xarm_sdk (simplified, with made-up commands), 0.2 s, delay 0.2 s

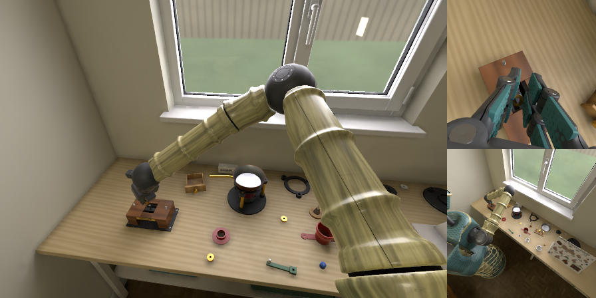R 735 201 147, 45 28 -85, 53 -85 0, 15. Base. Camera 136 -16 785, 79 -15 -59, -18 -98 0
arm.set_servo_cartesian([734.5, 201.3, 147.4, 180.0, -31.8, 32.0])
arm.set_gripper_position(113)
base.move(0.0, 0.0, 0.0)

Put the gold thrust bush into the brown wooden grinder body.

arm.set_servo_cartesian([740.4, 200.2, 138.7, 180.0, -31.8, 32.0])
arm.set_gripper_position(61)
base.move(0.1, 0.0, 0.0)
